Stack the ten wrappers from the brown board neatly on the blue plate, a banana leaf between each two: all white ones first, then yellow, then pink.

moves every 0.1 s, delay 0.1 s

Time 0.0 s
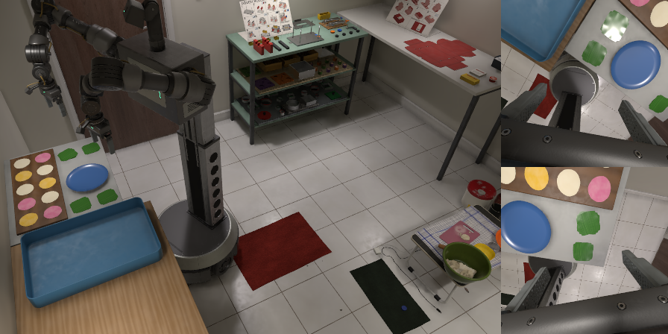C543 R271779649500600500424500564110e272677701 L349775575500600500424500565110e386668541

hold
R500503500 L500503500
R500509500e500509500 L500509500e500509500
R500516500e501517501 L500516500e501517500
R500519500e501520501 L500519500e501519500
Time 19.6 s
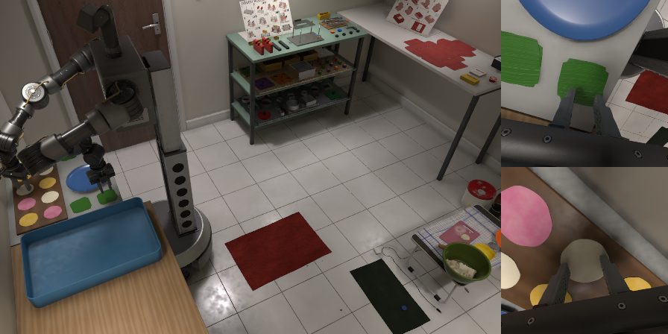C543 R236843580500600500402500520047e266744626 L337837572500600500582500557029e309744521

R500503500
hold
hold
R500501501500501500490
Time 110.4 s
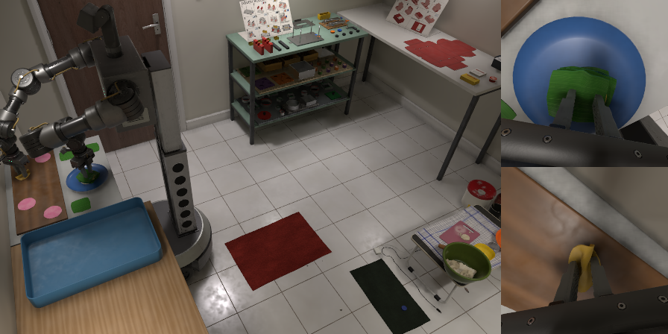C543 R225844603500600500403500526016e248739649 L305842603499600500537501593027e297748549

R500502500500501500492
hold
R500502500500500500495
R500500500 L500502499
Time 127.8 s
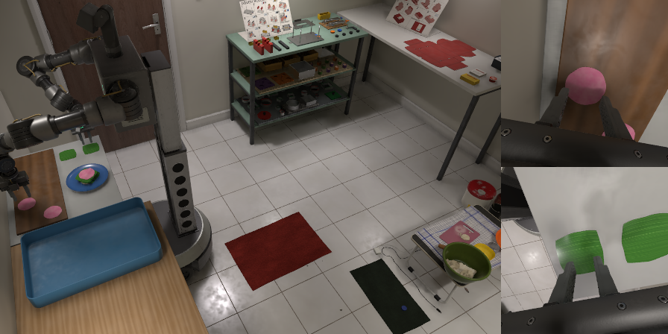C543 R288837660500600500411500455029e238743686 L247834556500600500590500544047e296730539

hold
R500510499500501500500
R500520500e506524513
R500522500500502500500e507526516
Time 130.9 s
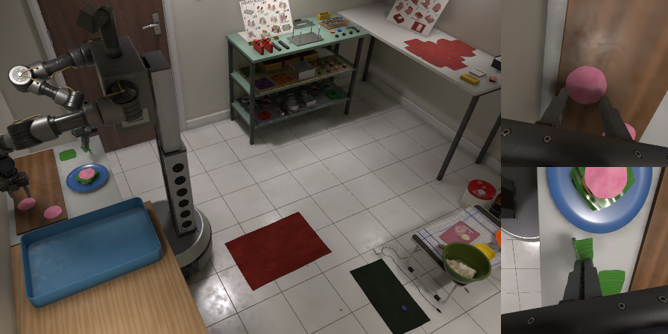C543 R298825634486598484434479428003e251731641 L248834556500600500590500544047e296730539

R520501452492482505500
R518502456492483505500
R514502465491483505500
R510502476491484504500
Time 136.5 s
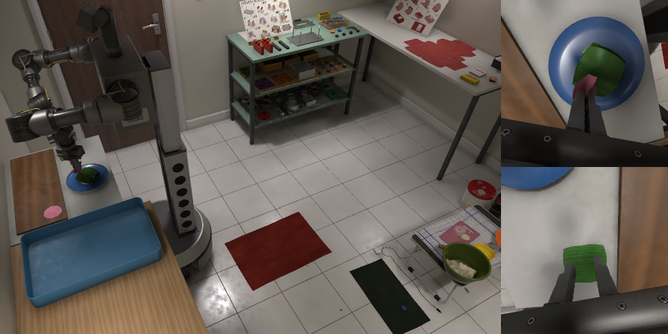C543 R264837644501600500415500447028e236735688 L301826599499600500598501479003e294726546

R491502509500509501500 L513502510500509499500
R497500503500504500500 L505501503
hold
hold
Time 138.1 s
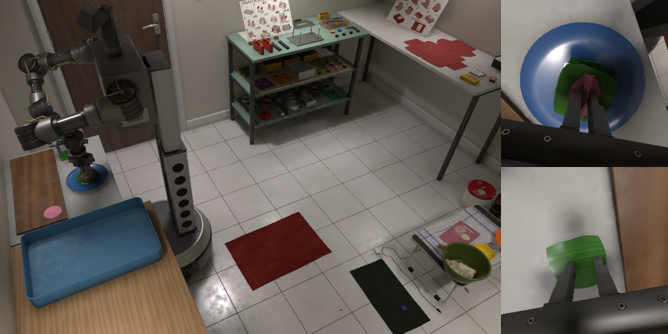C543 R261847646500600500410500457028e238743691 L304840601500600500596500472012e295740550

hold
L500502500500500500497
L500502500500500500494
L500501500500500499504
hold
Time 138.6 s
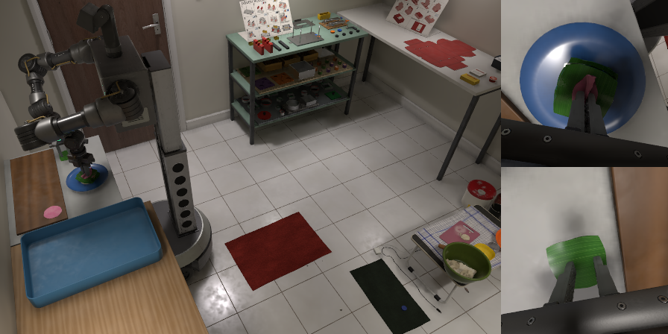C543 R261847646500600500410500457028e238743691 L305840602500600500596500472004e295740550

hold
hold
hold
R500502500500500500490 L500502499500500500536
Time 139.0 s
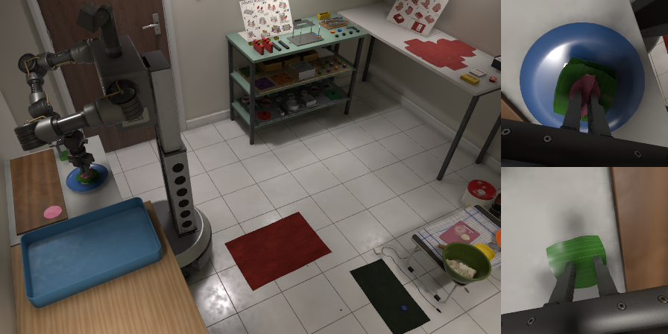C543 R261847646500600500410500457028e238743691 L304840602500600500596500472011e295740550

R500502500500500500490 L500503499
R500502500500500500490
hold
R500502501500501500491
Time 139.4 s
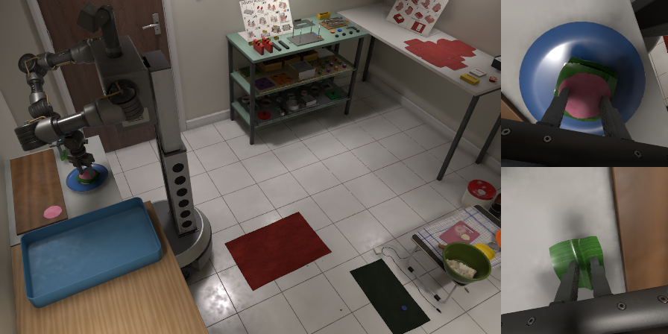C543 R261847646500600500410500457019e238743691 L305840601500600500596500472046e295740550

R500502500500501500491
R500502500500500500493
R499502500500500500495
R499502500500500500495
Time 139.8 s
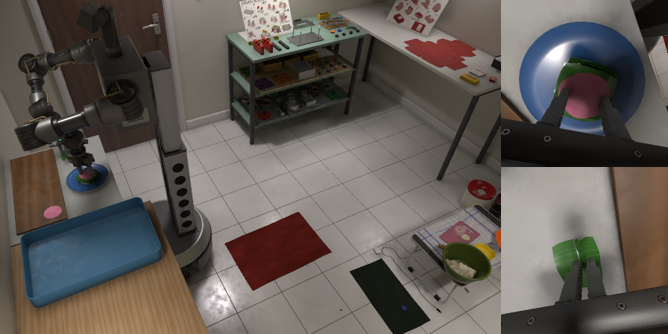C543 R262847647500600500410500457009e238743691 L305840601500600500596500472046e295740550

hold
R500502500
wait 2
R501492499e498492498 L498493497e498491499
R503481498500499500500e496484496 L497484492e499483494
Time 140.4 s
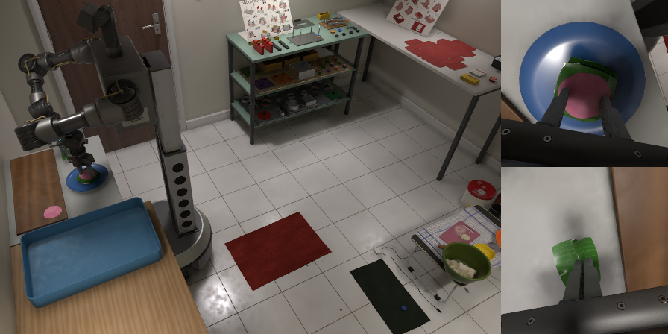C543 R262846647500600500410500457003e238742691 L304839601500600500596500472047e294739550

R507469493498494503500e496478492 L493480482500499500500e502478482
R514464489497488506500 L489481471500497500500
R522466482496486507500 L486486462500496500500
R529470476496485507500 L485491457500495500500
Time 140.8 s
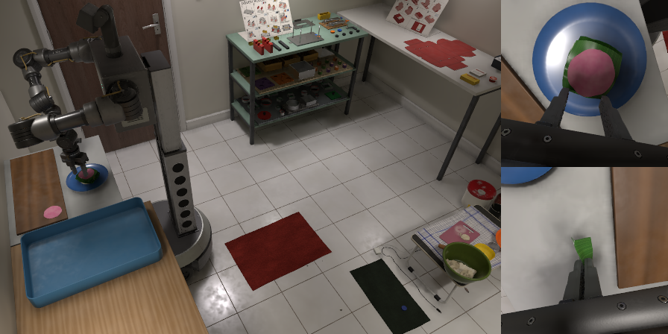C543 R266834643494600496415493447003e236735688 L301832592500600500597500474047e295732543

R534478472496485506500 L483496456500495500500
R537485471495485506500 L483499456500496500500
R538491470494485506500e519499438 L483501457500496500500
R540494470494485505500e526498435 L484503457500496500500
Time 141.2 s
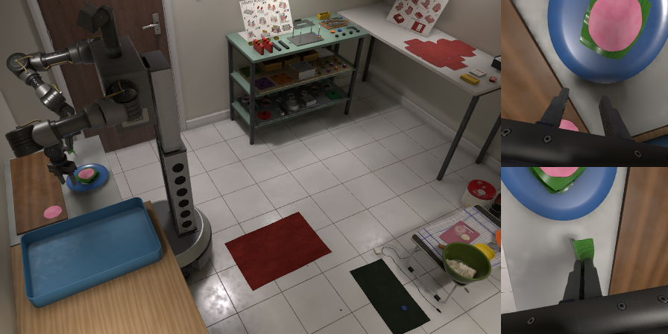C543 R280825631487598487430482431003e239730668 L293831574500600500598500481047e303727526

R541497469494485505500e533495431 L484504456500495500500
R540500469493485505500e537498436 L484505457500495501500
R538502471493485505500 L484505459500496501500
R535503474493486504500 L485504463500496500500
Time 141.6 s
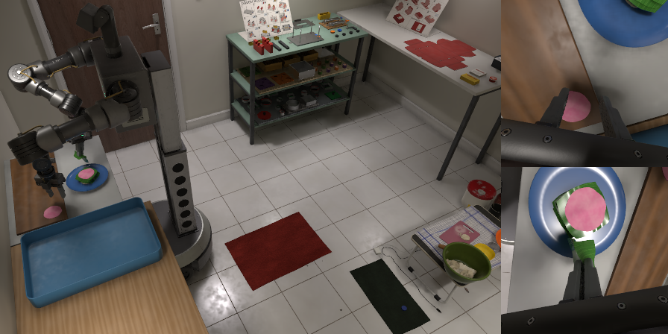C543 R297825618484595474449470420003e252729640 L286833555500600500599500488047e310726515

R527503480493486503500 L489503472499496500500e508498491
R519502486493486503500 L492503481499496500500e504499496
R510501493495491502500 L495502491500497500500e503499497
L498500497
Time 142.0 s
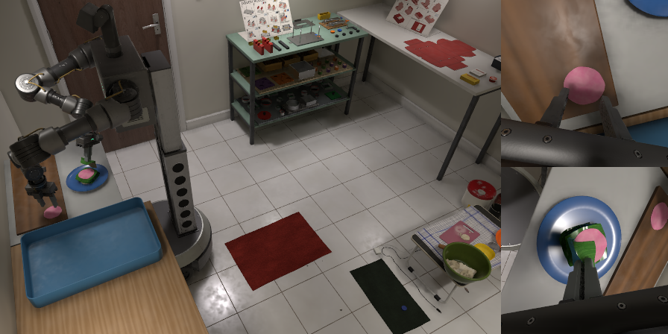C543 R307825610485591462467459415003e263734628 L282834544500600500600500493047e314726510

hold
hold
hold
hold
R499501499 L500501501
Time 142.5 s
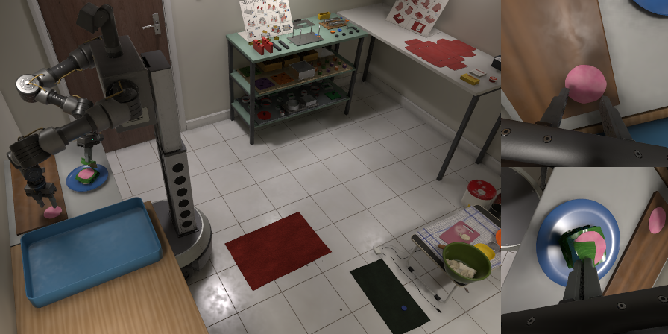C543 R308826610485591461468459415003e263735627 L282834544500600500600500494047e315725510

R497510489 L500505501
R493519480 L501510501e501512500
R491520478 L500513501e503517499
R491517480501499499500 L500514500e502516500
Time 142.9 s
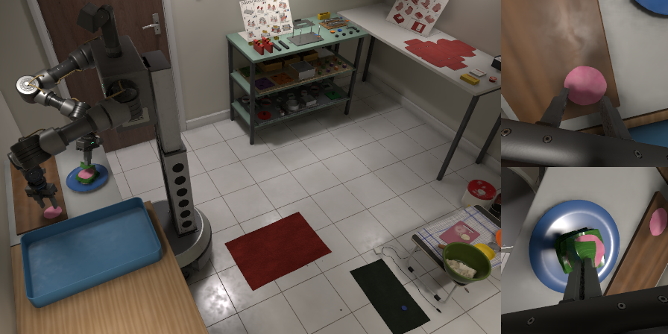C543 R306830605485591462468459415003e260739632 L282836544500600500600500494047e315728510

R495514487507499497500 L501513500e501513501
R499513495513500495500 L501511500
R501510499517500494500 L500508500
R501509501518500493500 L500507500
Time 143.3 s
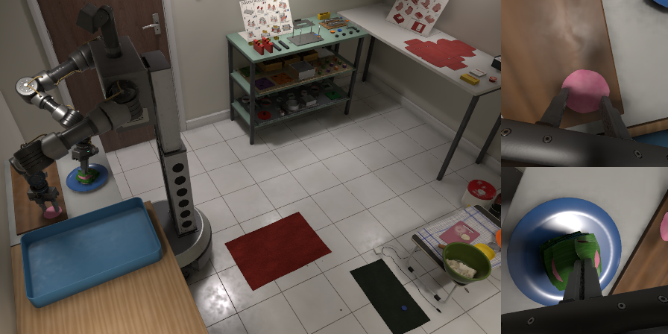C543 R304837600490596474466472410003e258742635 L282842544500600500600500494047e315734511

R500508501518500493500 L500506500
R500507501517500494500 L500505500
R501504501511500496500
hold
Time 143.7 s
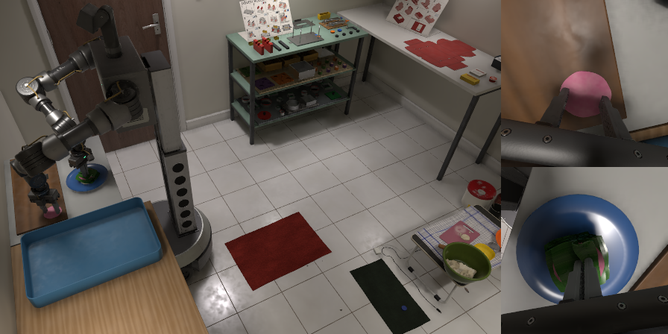C543 R304840600500600498465498406003e261742631 L282844544500600500600500494047e315735511

hold
L500502501
R500502501500500500525 L500502500500500500490
L500502500500500500490
